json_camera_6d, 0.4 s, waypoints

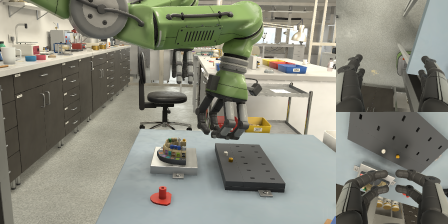R 107 57 715, -21 97 14, 47 22 -86, 14, tips 18 -15 131, 18 15 131, -18 14 130, -18 -15 130. L 47 -120 1099, -2 97 24, 9 24 -97, 126, tips 18 74 147, 18 -74 147, -18 -74 147, -18 74 147. Base. Camera 298, 2 -97 -24
{"right": {"position": [0.107, 0.057, 0.715], "rotation": [0.859, 0.115, 0.499, 0.467, 0.223, -0.856], "gripper": 0.014, "thumb": [0.018, -0.015, 0.131], "index": [0.018, 0.015, 0.131], "middle": [-0.018, 0.014, 0.130], "ring": [-0.018, -0.015, 0.130]}, "left": {"position": [0.047, -0.120, 1.099], "rotation": [0.996, 0.001, 0.091, 0.088, 0.237, -0.967], "gripper": 0.126, "thumb": [0.018, 0.074, 0.147], "index": [0.018, -0.074, 0.147], "middle": [-0.018, -0.074, 0.147], "ring": [-0.018, 0.074, 0.147]}, "base": [0.000, 0.000, 0.000]}

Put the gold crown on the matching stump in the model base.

{"right": {"position": [0.128, 0.101, 0.716], "rotation": [0.841, 0.119, 0.528, 0.497, 0.214, -0.841], "gripper": 0.014, "thumb": [0.018, -0.015, 0.131], "index": [0.018, 0.015, 0.131], "middle": [-0.018, 0.014, 0.130], "ring": [-0.018, -0.015, 0.130]}, "left": {"position": [0.046, -0.120, 1.099], "rotation": [0.996, 0.001, 0.091, 0.088, 0.237, -0.967], "gripper": 0.126, "thumb": [0.018, 0.074, 0.147], "index": [0.018, -0.074, 0.147], "middle": [-0.018, -0.074, 0.147], "ring": [-0.018, 0.074, 0.147]}, "base": [0.000, 0.000, 0.000]}
